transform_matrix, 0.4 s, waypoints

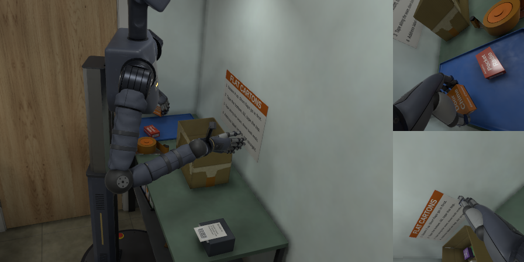R 409 -48 383, 3 100 -3, 95 -4 -32, 30, tips 56 104 74, 27 143 97, 4 154 102, -18 145 98, -40 125 83. L 96 653 100, -1 27 -96, -77 61 17, 67, tips 15 -5 125, 21 -87 126, 4 -86 126, -13 -85 122, -28 -83 109. Base. Camera 224 -1395 1153, 5 87 -50, 100 -1 8
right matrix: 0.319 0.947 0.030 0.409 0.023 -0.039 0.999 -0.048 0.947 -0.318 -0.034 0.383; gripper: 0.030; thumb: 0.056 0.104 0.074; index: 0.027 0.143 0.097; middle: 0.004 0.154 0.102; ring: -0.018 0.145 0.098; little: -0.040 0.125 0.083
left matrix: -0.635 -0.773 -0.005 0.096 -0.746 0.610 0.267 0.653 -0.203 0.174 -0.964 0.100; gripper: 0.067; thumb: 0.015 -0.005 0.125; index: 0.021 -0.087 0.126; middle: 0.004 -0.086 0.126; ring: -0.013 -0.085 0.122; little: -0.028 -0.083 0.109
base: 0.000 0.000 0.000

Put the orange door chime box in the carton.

right matrix: 0.320 0.947 0.030 0.410 0.024 -0.040 0.999 -0.048 0.947 -0.319 -0.035 0.383; thumb: 0.057 0.104 0.074
left matrix: -0.717 -0.689 0.100 0.180 -0.680 0.724 0.114 0.562 -0.151 0.014 -0.988 0.182; gripper: 0.052; thumb: 0.015 -0.019 0.124; index: 0.021 -0.079 0.126; middle: 0.004 -0.081 0.125; ring: -0.013 -0.083 0.122
